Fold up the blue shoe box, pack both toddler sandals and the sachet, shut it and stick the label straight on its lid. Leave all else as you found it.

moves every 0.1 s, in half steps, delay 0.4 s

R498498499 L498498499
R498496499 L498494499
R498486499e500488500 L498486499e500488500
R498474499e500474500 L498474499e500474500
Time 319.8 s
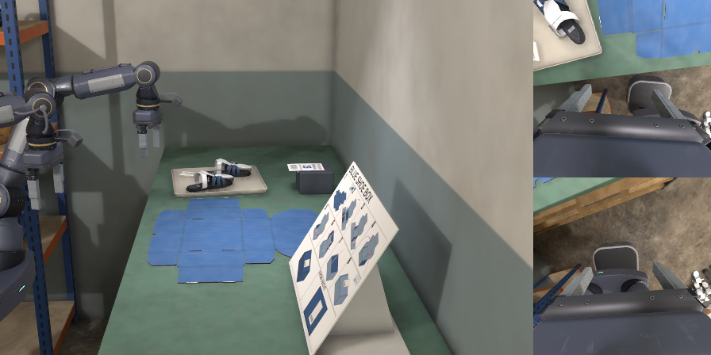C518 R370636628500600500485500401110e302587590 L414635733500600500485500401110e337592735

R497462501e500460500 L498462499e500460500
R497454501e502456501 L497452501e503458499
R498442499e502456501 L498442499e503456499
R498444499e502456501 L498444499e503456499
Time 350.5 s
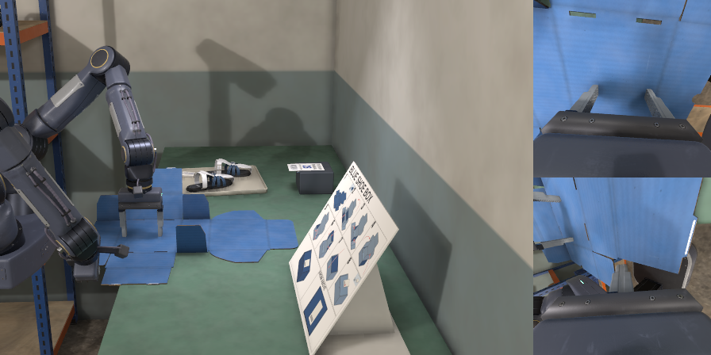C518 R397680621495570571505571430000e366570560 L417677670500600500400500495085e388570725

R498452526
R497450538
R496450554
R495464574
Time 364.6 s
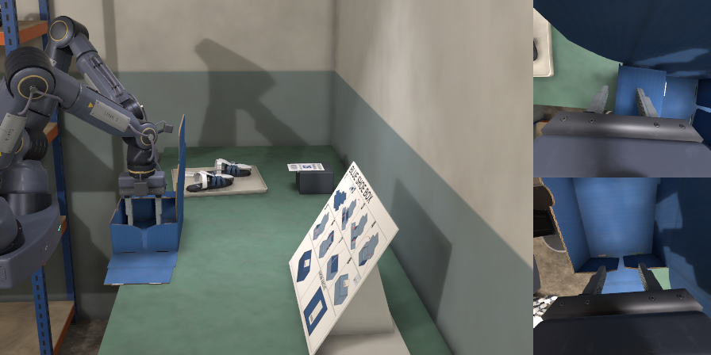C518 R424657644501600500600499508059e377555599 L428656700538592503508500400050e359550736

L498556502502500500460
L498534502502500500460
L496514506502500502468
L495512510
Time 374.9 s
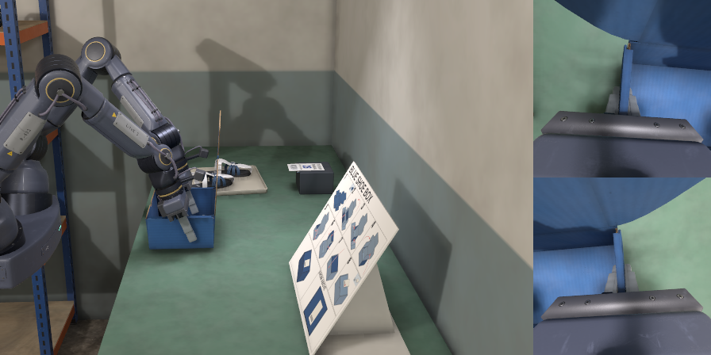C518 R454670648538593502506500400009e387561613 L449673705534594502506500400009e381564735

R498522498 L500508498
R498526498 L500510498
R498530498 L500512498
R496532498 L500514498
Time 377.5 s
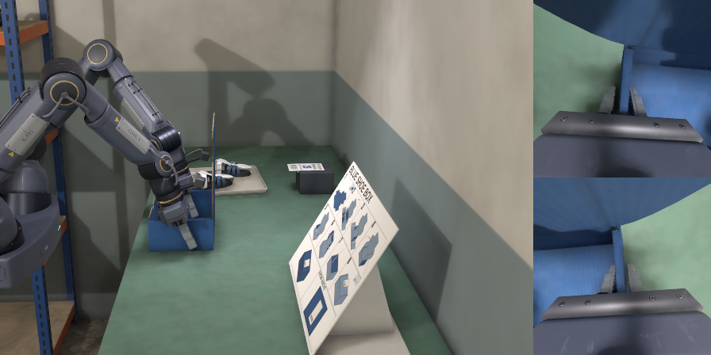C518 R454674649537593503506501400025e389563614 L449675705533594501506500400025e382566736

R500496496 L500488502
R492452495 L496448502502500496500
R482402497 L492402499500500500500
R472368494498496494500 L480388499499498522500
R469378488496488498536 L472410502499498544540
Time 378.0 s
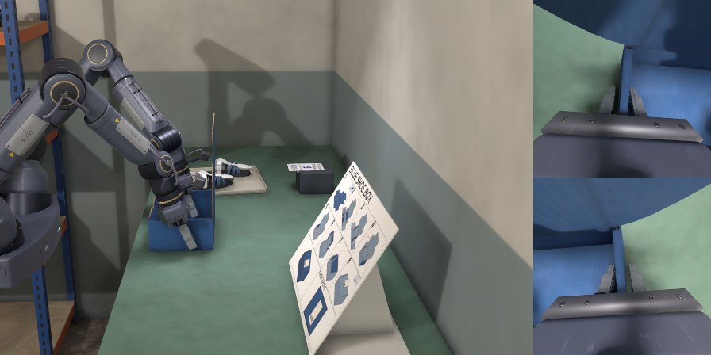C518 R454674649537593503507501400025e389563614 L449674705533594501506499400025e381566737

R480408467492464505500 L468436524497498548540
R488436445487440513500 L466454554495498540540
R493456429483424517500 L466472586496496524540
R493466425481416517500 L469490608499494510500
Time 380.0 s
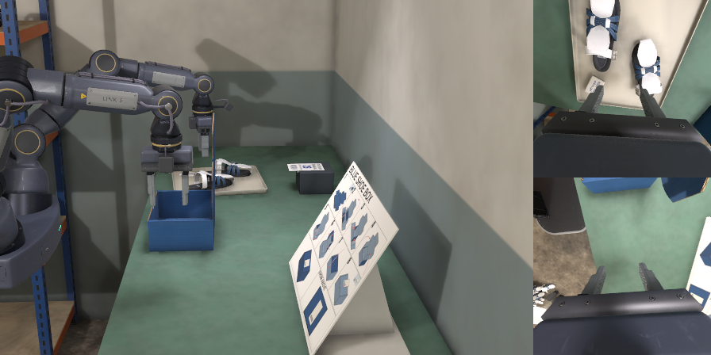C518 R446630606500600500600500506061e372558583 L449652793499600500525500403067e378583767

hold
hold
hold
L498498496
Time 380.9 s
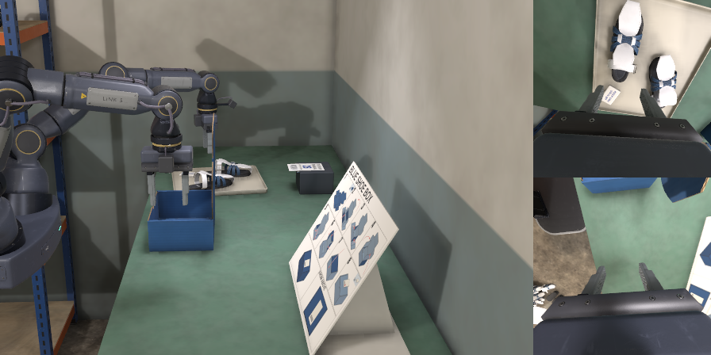C518 R446630606500600500600500506061e372558583 L451653800500600500527500404067e380587768

L509576515500520500500
L507600513500516500500
L502592504
L496568500e503532514
L498544498502500500460
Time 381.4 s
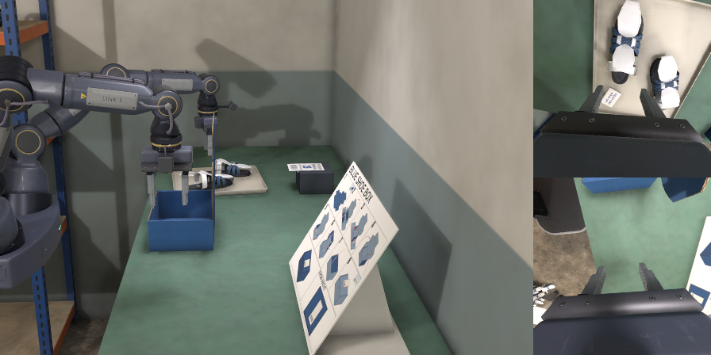C518 R446630606500600500600500506061e372558583 L452660802500600499520500402067e381592769

L498520498500500500460
L498504498500500500460
L498498500
L498498500500500498460
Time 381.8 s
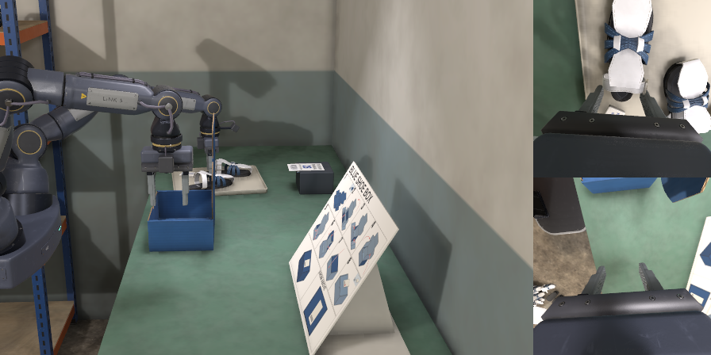C518 R446630607500600500600500506061e372558583 L452675803500600500518500402067e383598771

L498498500500500498460
L498496500500500500490
L498486500502500500490
L500468498502500500490
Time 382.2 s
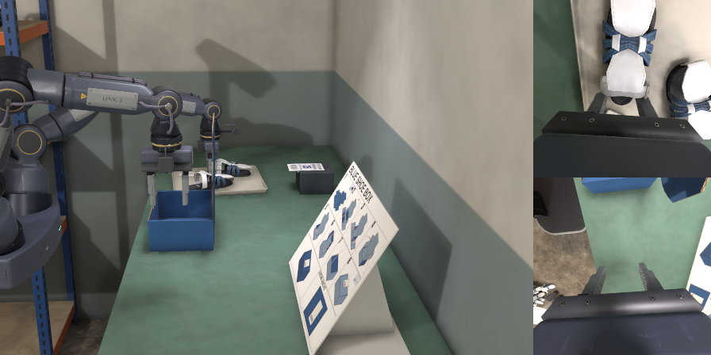C518 R446630606500600500600500506061e372558583 L452676802500600500518500402046e383598771

L498428498
L496394494
L490388471500492498500
L482410439498482500500
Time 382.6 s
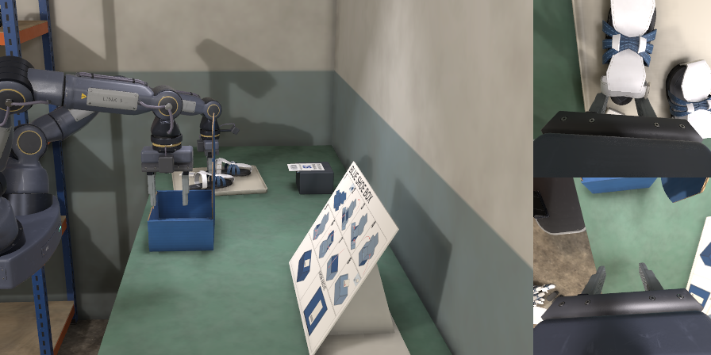C518 R446630607500600500600500506061e372558583 L452673803500600500518500402046e382597771

L470446406498472500500
L466478385500466500500
L462492375500462500500
L462494373498462500500
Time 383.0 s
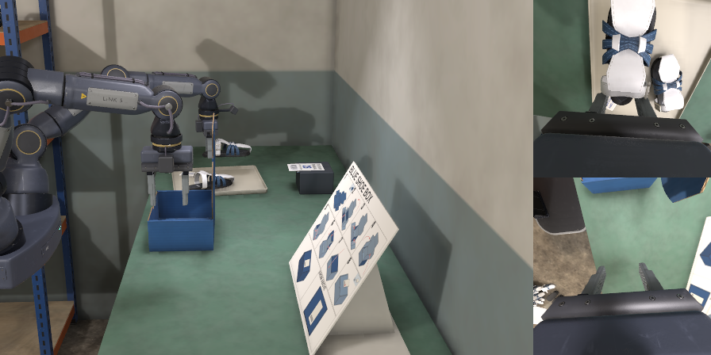C518 R446630607500600500600500506061e372558583 L451653797500600500524500403046e378585767

L462494373498462500500e470448466
L462494377500462500500e476456466
L462494377500462500500
L464496375498462500500
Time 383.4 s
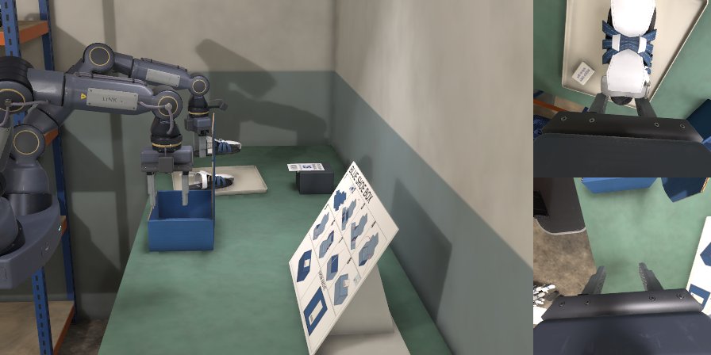C518 R446630606500600500600500506061e372558583 L444651772500600500548500412046e369568760

L468496376498462500500
L474496374498462500500
L490496375500462500500
L507496374500460500500
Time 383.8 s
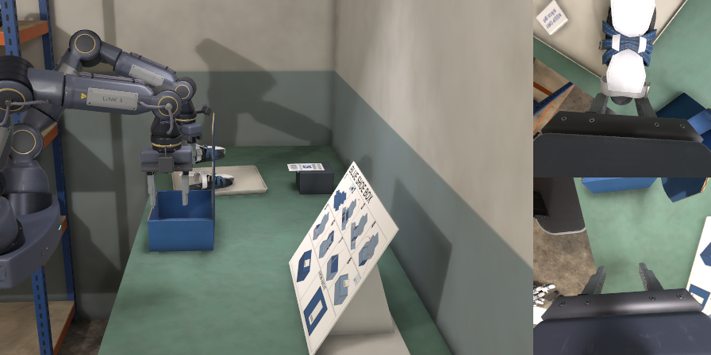C518 R446630606500600500600500506061e372558583 L436650747500600500570500428046e364560752

L519498373498460498500
L526498376498462494500e542510447
L529498374499462492500
L527498374497462490500
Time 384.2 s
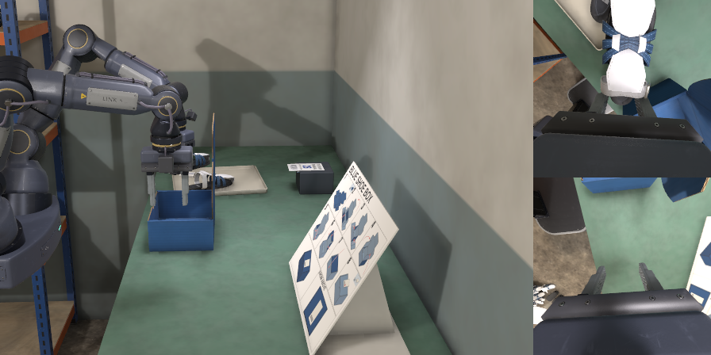C518 R446630606500600500600500506061e372558583 L434650720500600500587500450046e367556742

L527498374497462488500
L526498376499462488500
L527498374499462488500
L526498383497464488500
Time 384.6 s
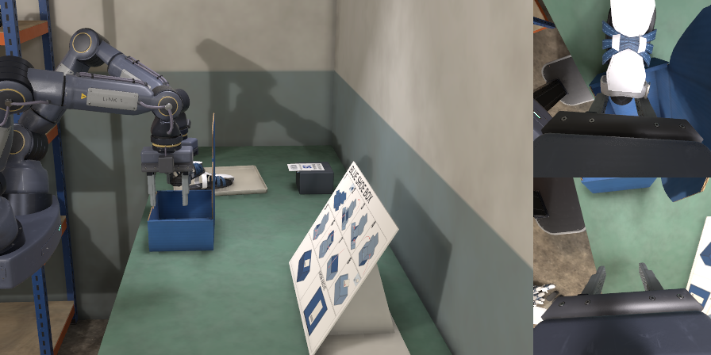C518 R446630606500600500600500506061e372558583 L440650694504600500597496476046e375558729

L515498427497478492500
L506498472
L500496502500498498500
hold
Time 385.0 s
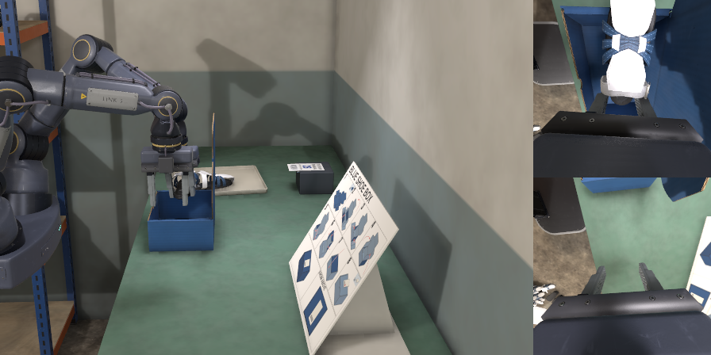C518 R446630606500600500600500506061e372558583 L446650669512599501599488502046e380561712

L498498502
hold
hold
L498498504
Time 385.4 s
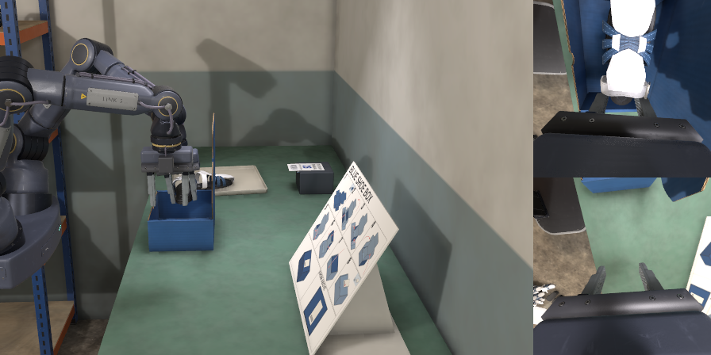C518 R446630606500600500600500506061e372558583 L447649665514599501599486507046e380562709

L498498506
hold
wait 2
L526540504501500490500
L548580505501500482500e537538482
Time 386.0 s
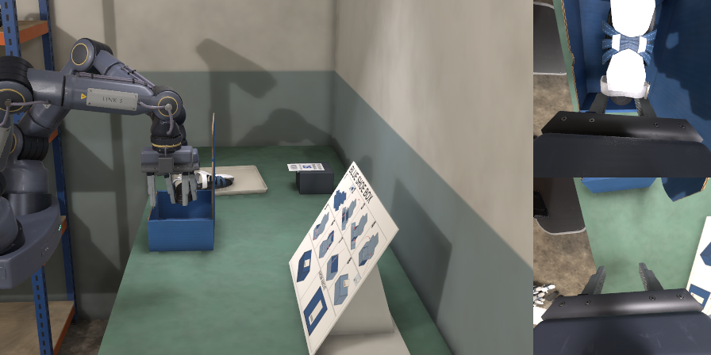C518 R446630606500600500600500506061e372558583 L447650665514599501599486507046e380562709

L542608505501500486500
L520598501
L504576502
L500546502500500498510
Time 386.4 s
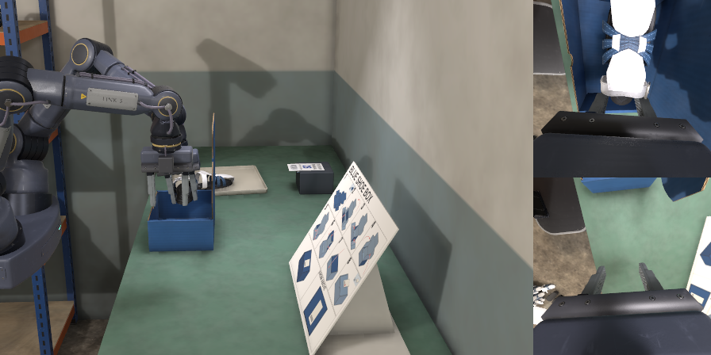C518 R446630606500600500600500506061e372558583 L450655666518598501598482506046e384565707

L498520502
hold
hold
hold
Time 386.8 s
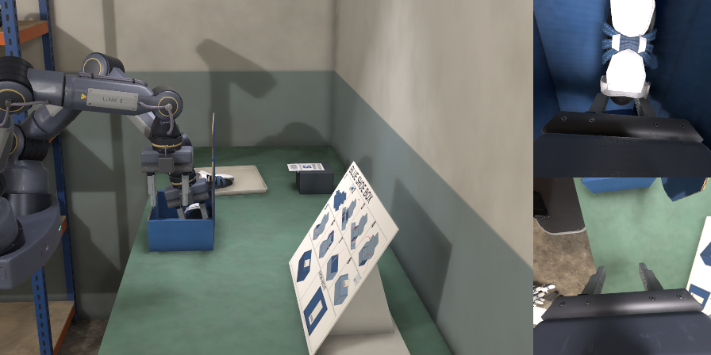C518 R446630606500600500600500506061e372558583 L455673666522597501597478506046e389572704

hold
L498490502
L492446501500500502500
L482396501499500508511
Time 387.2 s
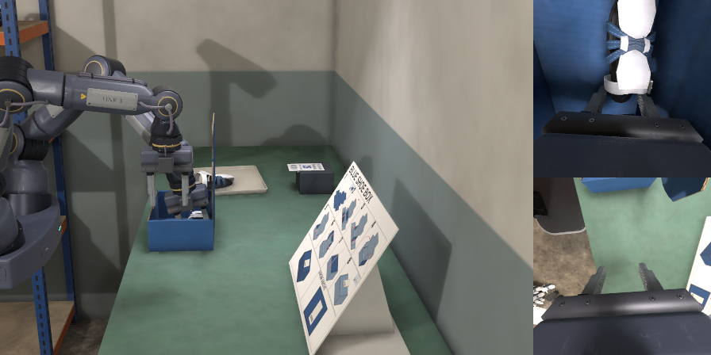C518 R446630606500600500600500506061e372558583 L455674666523597501597477506056e389572703

L463372508498504526500
L448384525499508540500
L455430567500522532500e494488566
L468472610501536516500
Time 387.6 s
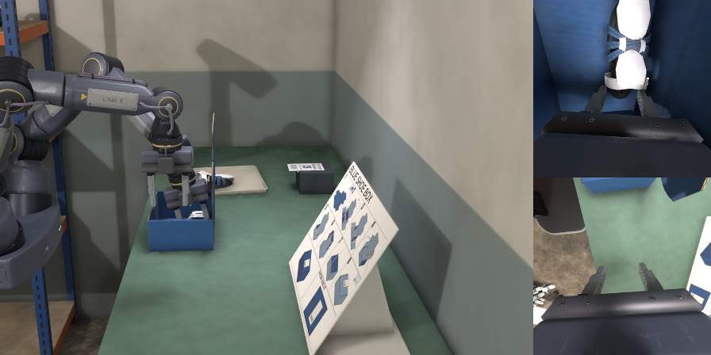C518 R446630606500600500600500506061e372558583 L453664666521598501598479506056e386568706

L477496637500542506500
L479498639500544502500
L479500635500544500500
L479500637502544500500
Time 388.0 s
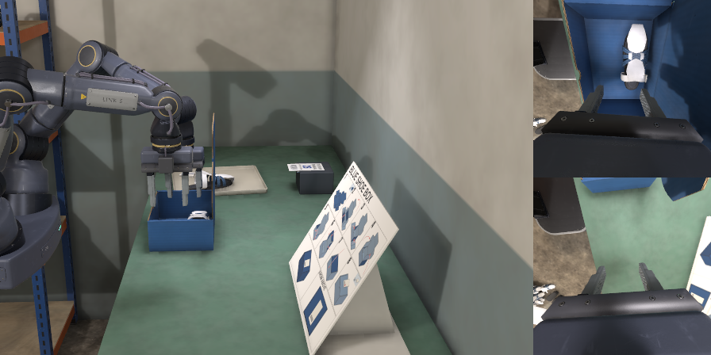C518 R446630606500600500600500506061e372558583 L445648678501600500600499492067e382563719

L479500639500544500500
L481500639500544502500
L483500637502544502500
L487502633502544500500e474510558
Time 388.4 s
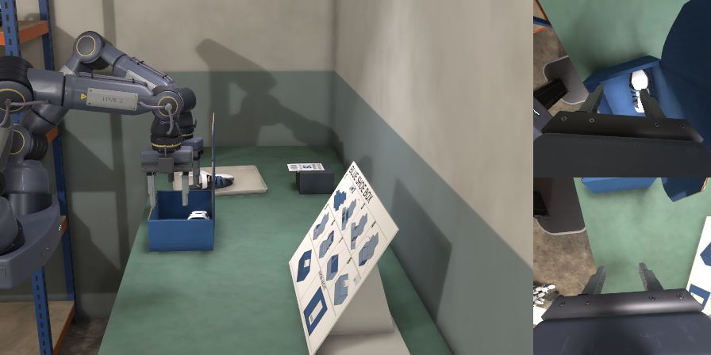C518 R446630606500600500600500506061e372558583 L441648706501600500592499461067e374559736

L497508634500544500500
L509514635500544500500
L517518635502546500500
L517516627502542500500
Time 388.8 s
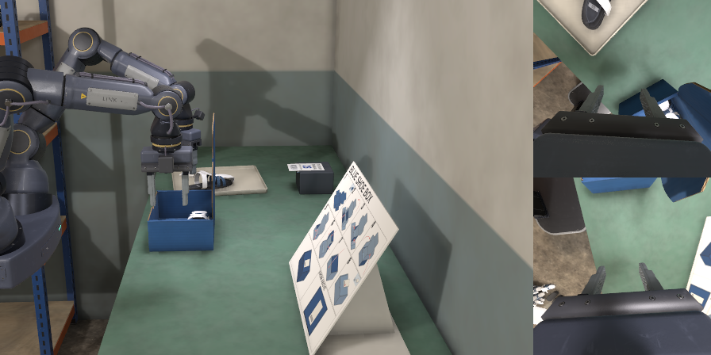C518 R446630606500600500600500506061e372558583 L438649734500600500576500435067e367559748

L511510579500526500500
L504502532
hold
hold
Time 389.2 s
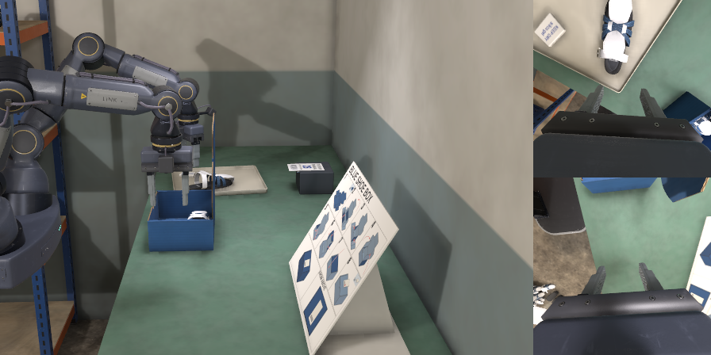C518 R446630606500600500600500506061e372558583 L441652761500600500552500415067e367565758

hold
hold
L498498496
L498498494
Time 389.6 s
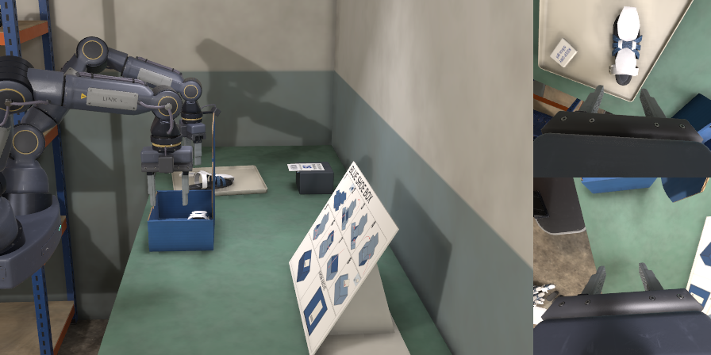C518 R446630606500600500600500506061e372558583 L441653766500600499548500413067e368567760

hold
hold
hold
L498538498
L498578496500498500500
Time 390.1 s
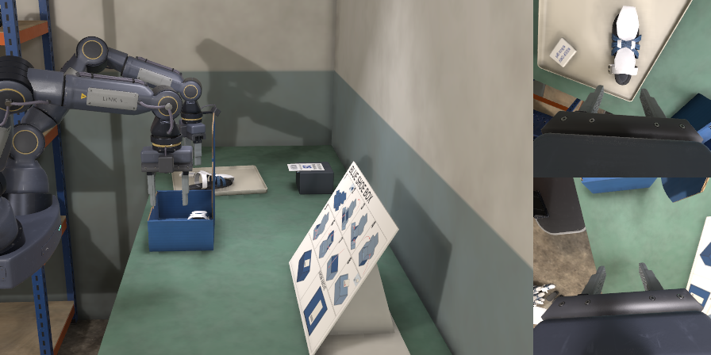C518 R446630606500600500600500506061e372558583 L441653765500600500548500413067e368567759

L498598498
L498588500
L498568498
L498544498500500498460e513522511
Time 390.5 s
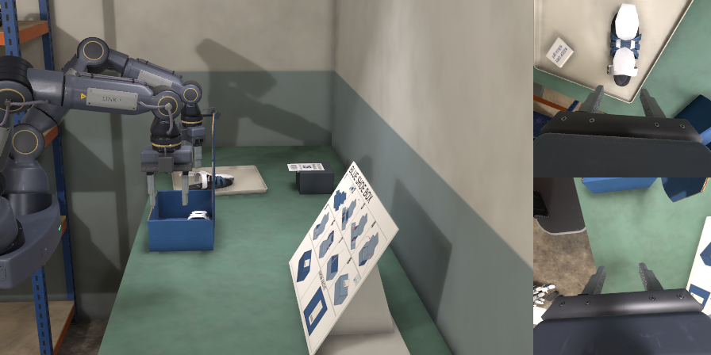C518 R446630606500600500600500506061e372558583 L441660765500600500549500413067e370569760

L498520500500500498460
L498504500500500500460
hold
L498498498500500500460
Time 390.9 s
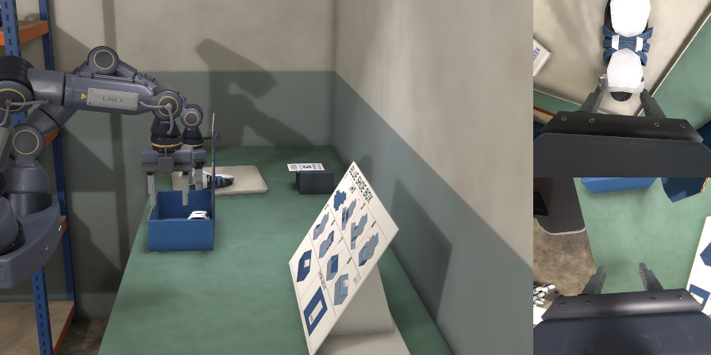C518 R446630606500600500600500506061e372558583 L442675764500600500549500413067e375575762

L498498500500500500490
L498498500500500500490
L498488500500500500490
L498470500
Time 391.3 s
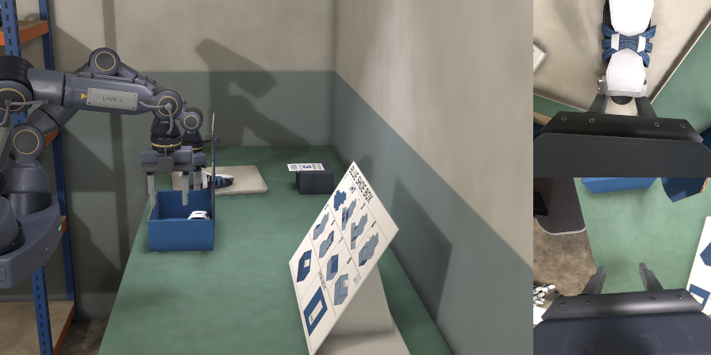C518 R446630606500600500600500506061e372558583 L442676764500600500549500413046e375575763

L500428500
L498394494502498498500
L494388470502490498500
L490404441500482500500
L486442407500472502500
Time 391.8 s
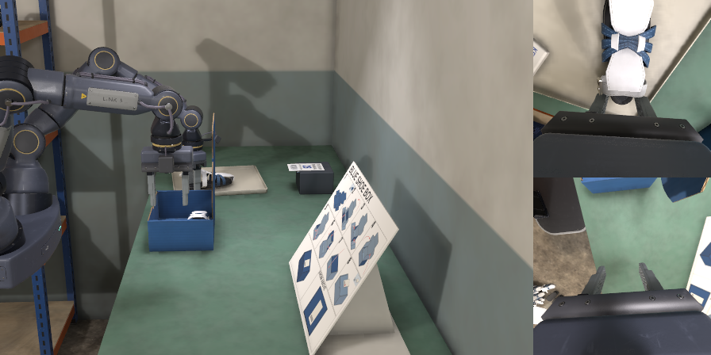C518 R446630606500600500600500506061e372558583 L441672765500600499549500413046e373573762

L486474385500464500500
L483490371500458500500e501478460
L482494375500458500500
L487496371498458500500
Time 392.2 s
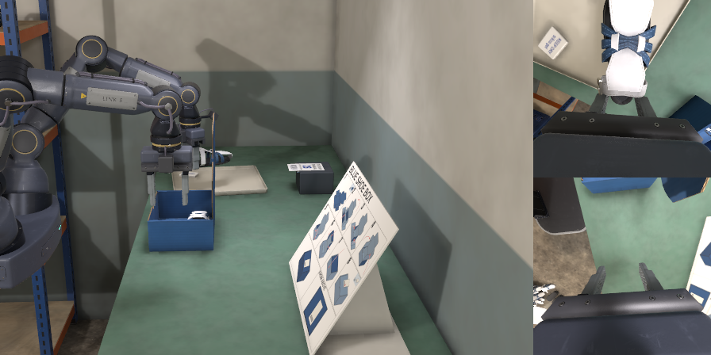C518 R446630606500600500600500506061e372558583 L440652757500600500557500418046e367563755

L495496371498460500500
L497498371500458500500
L497498371500458498500
L497498369500458498500
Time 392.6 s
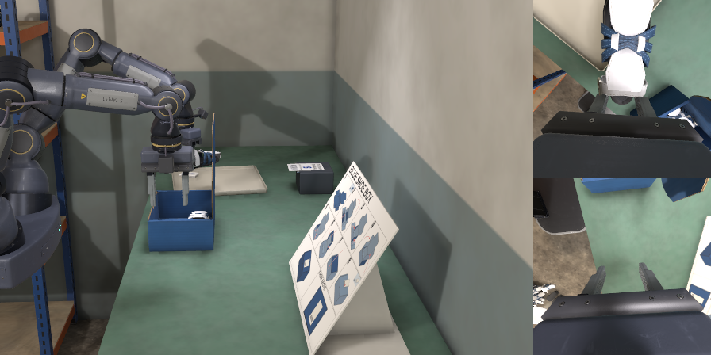C518 R446630606500600500600500506061e372558583 L437650731500600501578501438046e368559746

L497498373500460500500
L497498373498460500500e531510434
L497498371498458498500e529512428
L496498375500460498500e525514422
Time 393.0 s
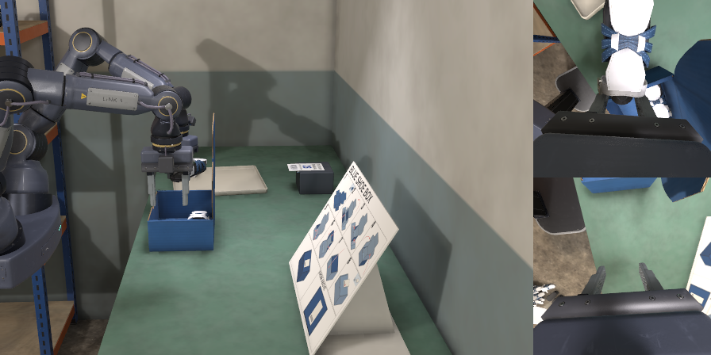C518 R446630606500600500600500506061e372558583 L437649704500600500593500463046e373558733

L496498381500462500500
L495498422500474500500
hold
L498498500
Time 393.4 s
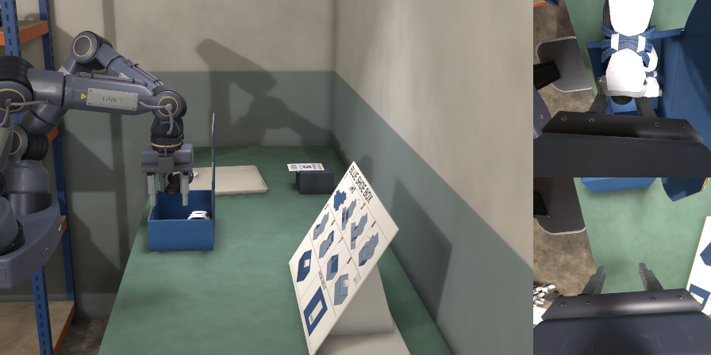C518 R446630606500600500600500506061e372558583 L437649678500600500600500492046e379560718

hold
hold
hold
L498498504
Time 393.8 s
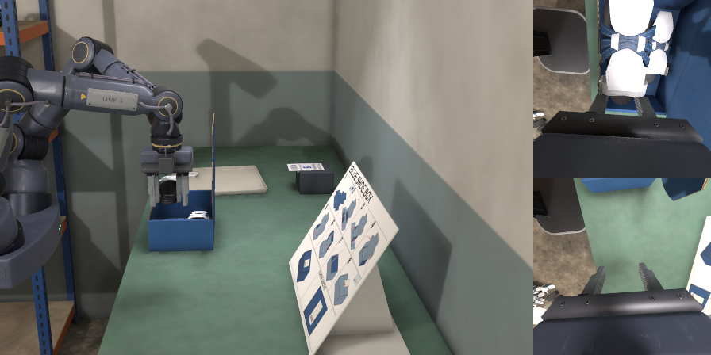C518 R446630606500600500600500506061e372558583 L436649664500600500600500507046e380561711

L498498506
hold
hold
hold
L498546502
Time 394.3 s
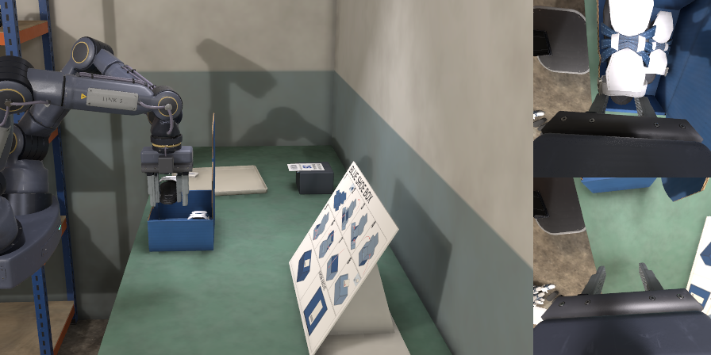C518 R446630606500600500600500506061e372558583 L436649664500600500600500506046e380561711

L498594504
L496618504
L498604504
L498576502
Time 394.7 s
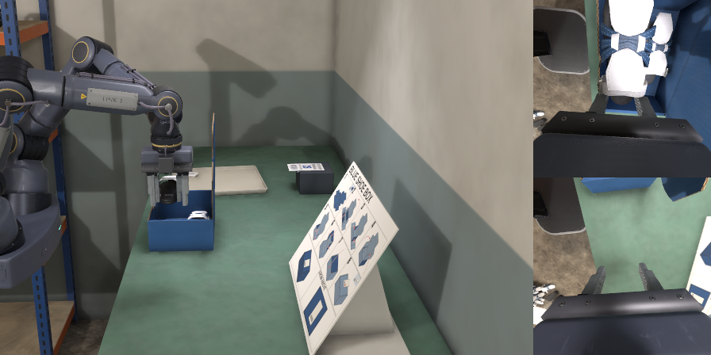C518 R446630606500600500600500506061e372558583 L436650665500600500600500506046e381562711

L498546502500500498510e520524497
L498518500e510512503
L498504502500500500500e504506500
hold
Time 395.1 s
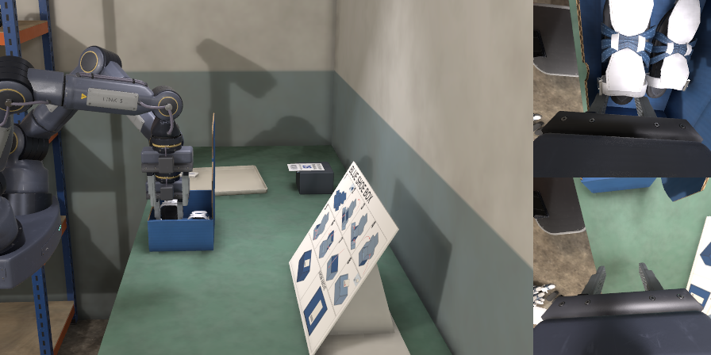C518 R446630606500600500600500506061e372558583 L436672665500600500600500506046e388569707

L498490502
L500446502
L504396502
L514368505
